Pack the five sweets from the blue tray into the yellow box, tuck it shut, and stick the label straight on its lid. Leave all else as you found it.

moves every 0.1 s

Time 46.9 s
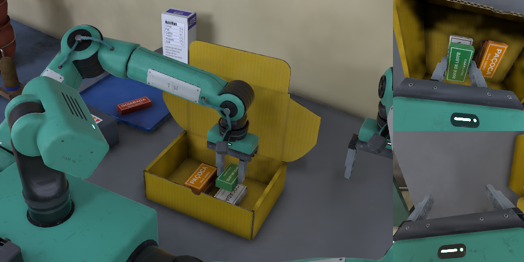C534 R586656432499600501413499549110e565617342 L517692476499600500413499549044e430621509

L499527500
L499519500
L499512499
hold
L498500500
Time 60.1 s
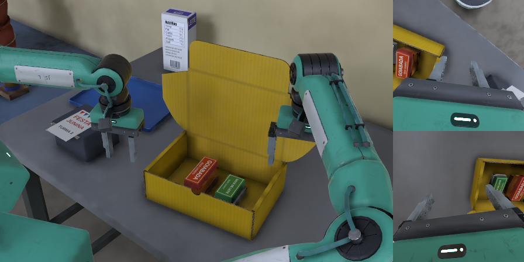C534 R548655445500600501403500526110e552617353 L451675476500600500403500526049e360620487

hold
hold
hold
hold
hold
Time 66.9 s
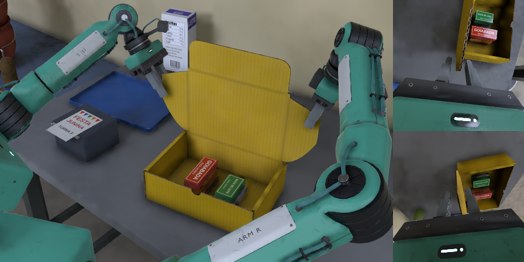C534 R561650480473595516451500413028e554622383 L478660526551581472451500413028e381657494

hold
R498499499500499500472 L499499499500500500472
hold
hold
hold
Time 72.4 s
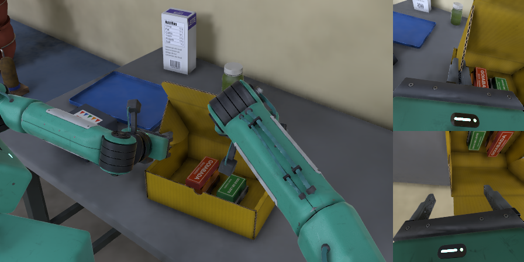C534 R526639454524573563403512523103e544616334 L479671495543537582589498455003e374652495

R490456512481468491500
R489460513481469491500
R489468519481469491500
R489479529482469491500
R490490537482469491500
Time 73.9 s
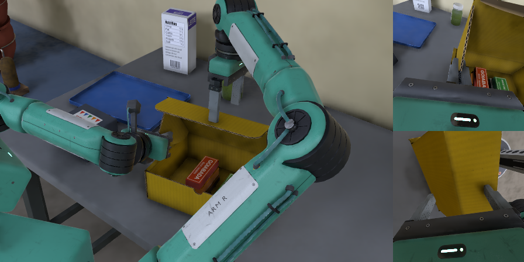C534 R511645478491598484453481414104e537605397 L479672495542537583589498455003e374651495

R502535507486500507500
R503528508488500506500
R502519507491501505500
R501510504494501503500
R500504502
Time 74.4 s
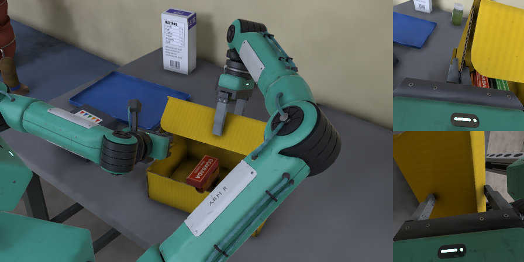C534 R513658481479590463458457420103e538612409 L479672496542537583590499456003e375651495

hold
hold
hold
L499499499500500500500
hold
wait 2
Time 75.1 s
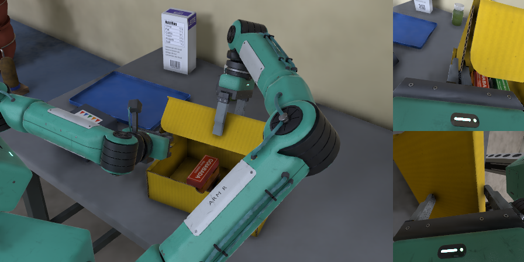C534 R513659481479590462458457420103e538612409 L479672496541537583590499456003e375651495

R499500500501501499483 L498499499500500499540
hold
hold
hold
R498498499500501500500
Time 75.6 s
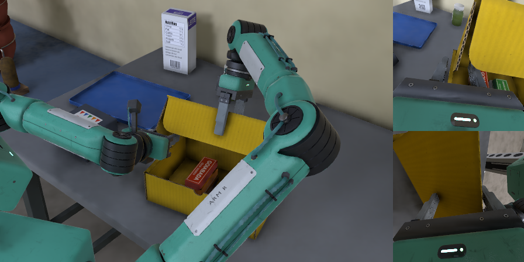C534 R513659481479591463457458420087e538612409 L479672496541537583590498456043e375651495

hold
L498498497
L494495489499501500500e496486498
L487491480499502500500e493476496
L476486472501504503500e488478497
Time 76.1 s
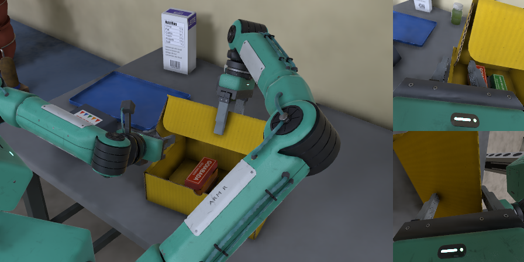C534 R513659481479590463457457420087e538612409 L475669490543537582589499454043e373645494

L466487475503508508500e474483501
L456495495506515515500e447488505
R498501498501500499500 L448502512509520520500e422493506
R496504496505500497500e506503493 L445505518509522522500e413497500
R494508492509500495500e514506485 L446505517510523523500e411508495
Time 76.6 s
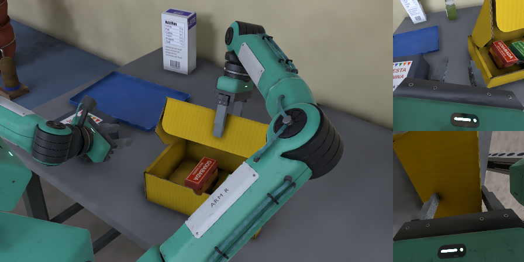C534 R512660480482593467456463418087e539613407 L449668491556543571563533430043e341639495

R493513488514500493500e518507477 L448504515510523521500e414512487
R493518487517500492500 L448505516512523520500e414511478
R493522487520500490500 L446505517515523519500e416512469
R494524488520500490500 L447504517517523516500e421516462
R495524490519499491500 L447504518519524514500e424522455
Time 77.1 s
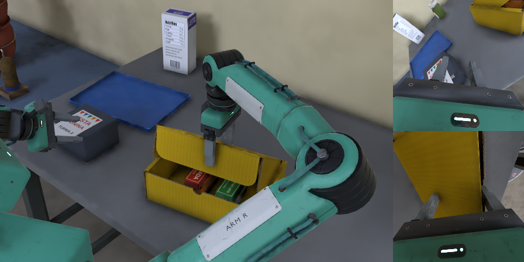C534 R509670474499600501452501412087e548615390 L420671501568547556512568428043e294646481

R496521493516499492500 L451504517519523511500e436521452
R497517496512500494500 L456503515518521509500
R498513497509500496500 L460502513517519508500
R499510497506499497500 L466505513516517506500
R500507498504499498500 L473509513517515504500
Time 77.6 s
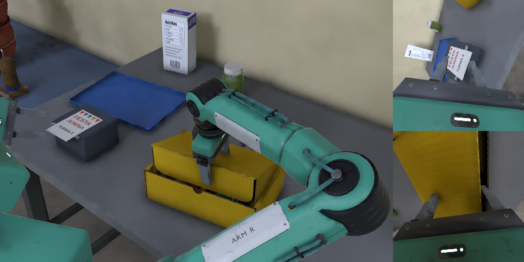C534 R507678472510597522454524415087e551618382 L398674509580541543479587456043e267657458

R500505499503500499500 L477513513516514502500
R500503499 L487514510512510499500
L499514507508504496500
L504509502505501497500
hold
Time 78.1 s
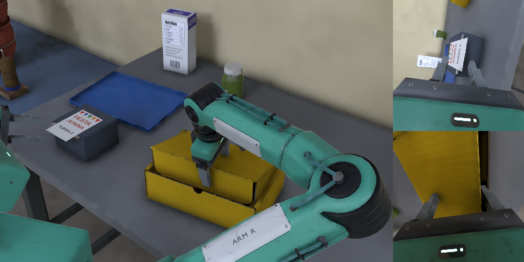C534 R507679472511596524454526415087e552618381 L394681514586531539478594474043e262664452

hold
L500500499
R500500498499500501523
R497499494495500502500 L505501502
R494498489490500504500 L512502504e510492514
R494501490487501506500 L518504507
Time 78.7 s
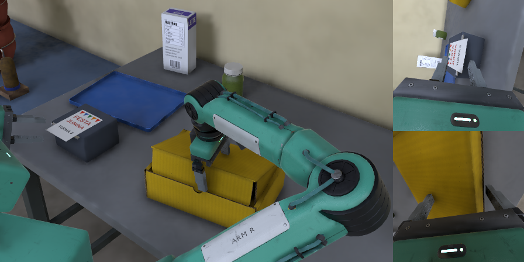C534 R506679471509598519453521414110e551618382 L395682514586531539478594474043e264662455

R496506493486501507500 L521505509
R498512495489500505500 L518505507
R499516497493500504500 L514504505
R500514498 L508501503
R501510498
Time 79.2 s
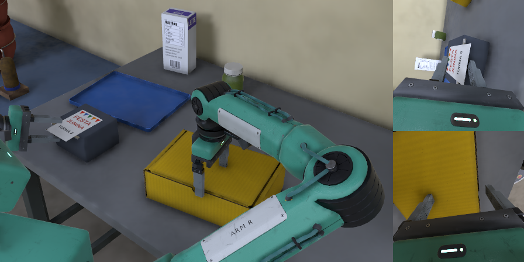C534 R505684468500600501452501412110e551619387 L405684519586531539478594474043e270661464

R500506498499500500500
hold
hold
hold
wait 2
L502500499
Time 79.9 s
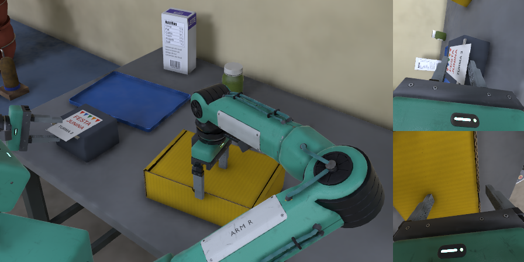C534 R505685468500600502452502412110e551619387 L405684519586531539478594474043e270661464

hold
hold
hold
L500499499500500500460
L500499499500500500460
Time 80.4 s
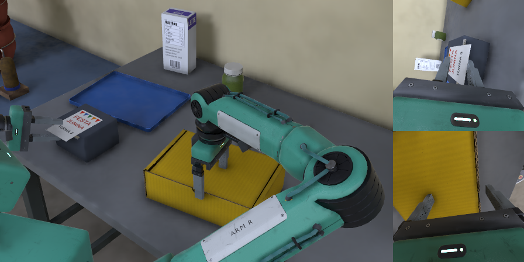C534 R505685468501600502452502412110e551619387 L405684519586531539478594474034e271662464

L500499499500500500466
hold
hold
hold
R500500498 L500496499499500500500
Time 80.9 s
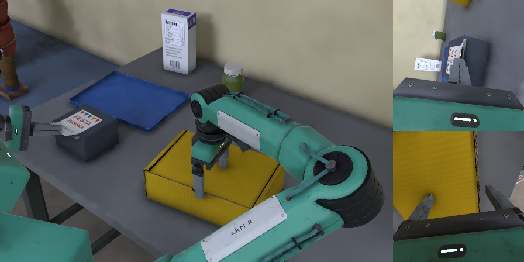C534 R505685468500600502452502412110e551619387 L405684519586532539478594474000e271661464

R501494498 L500489499498500501500
R503485500499500501500 L499477498497500503500
R509474504500500502500 L498461497494500505500
R520472510502500504500 L505452492492499506500e510471505
R535482519503500506500 L524459485493499505500e522466515
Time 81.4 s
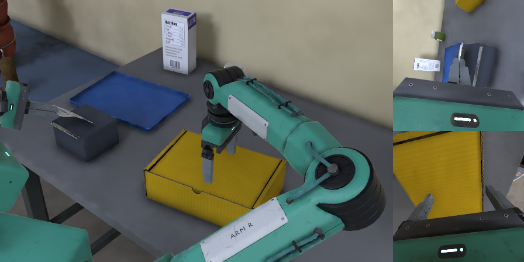C534 R511675472496600503452501412110e551618385 L406667517583542536471589464000e273652464

R544492523504500507500 L543471482495498504500e534464524
R543496523504500507500 L556486480497497502500e544465529
R534496518503500506500 L560496478499497500500
R521496511503500504500 L559500477500497500500
R510496506 L558500477501497499500
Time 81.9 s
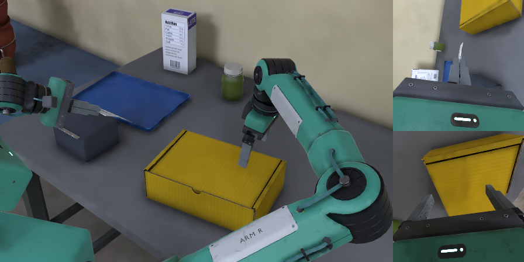C534 R530673482484598509452500412110e555625385 L438662505580546539470586459000e298635479

R504497502 L559500477501497499500e564485527
L559500478500497499500e567485521
L560500478500497500500e569489517
L560500478500497500500e571492512
L560499478500497499500e572493506
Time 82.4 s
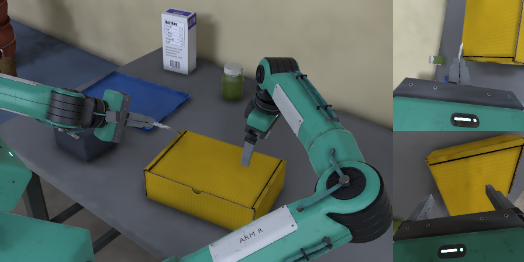C534 R531673482485598509452501412110e555625385 L472662493577546544473587458000e336627490

L558499478500497499500e571495500
L559499477500497500500e571496495
L556501477500497500500e567499491
L553507474500497499500e564503488
L539515472500498499500e551507489
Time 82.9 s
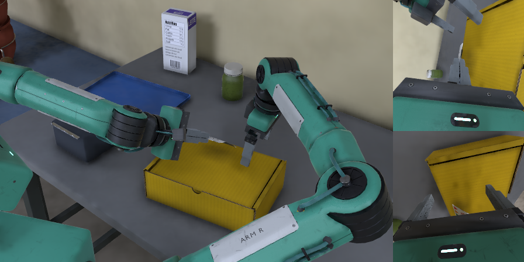C534 R531673482485598509452501412110e555625385 L504665480575546548476586456000e374625486

L512527474
L493532480
L490527489
L495520495
L499515497
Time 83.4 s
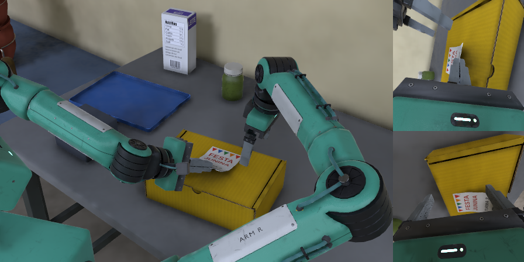C534 R530673482485598509452501412110e555625385 L504679472575545548476587456000e382632486

L499511498
L498505499
hold
hold
L499499499
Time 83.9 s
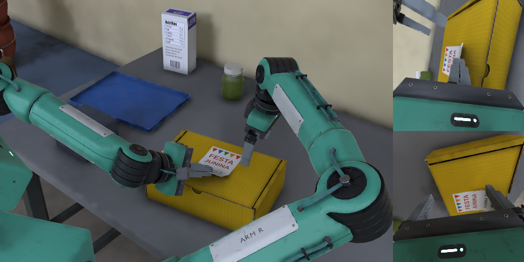C534 R530673482485598509452501412110e555625385 L504681472575545548476587456000e382634487

hold
hold
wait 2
R492501504500500500460
R484502508500500500460
R475503514500499500460e493497520
